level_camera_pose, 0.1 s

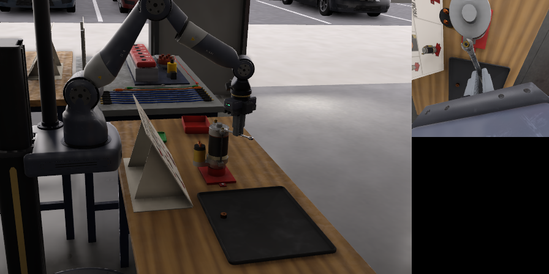R 135 571 1520, 0 100 1, 75 -1 67, 11. Base. Camera 783, 2 36 93, 100 -4 0
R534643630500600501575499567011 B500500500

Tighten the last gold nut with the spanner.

R531643628499600500586501552000
